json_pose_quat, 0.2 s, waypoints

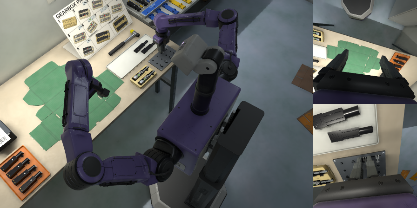R 495 -408 33, 0 0 -100, -11 -99 0, 16. L 427 189 309, 0 0 -100, 0 100 0, 94. Base. Camera -108 499 1260, 29 -41 -86, -82 -57 0
{"right": {"position": [0.495, -0.408, 0.033], "rotation": [0.001, -0.999, 0.054, 0.002], "gripper": 0.016}, "left": {"position": [0.427, 0.189, 0.309], "rotation": [0.000, 0.000, 1.000, 0.000], "gripper": 0.094}, "base": [0.000, 0.000, 0.000]}

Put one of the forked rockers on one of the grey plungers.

{"right": {"position": [0.497, -0.408, 0.027], "rotation": [0.001, -0.999, 0.051, -0.002]}}
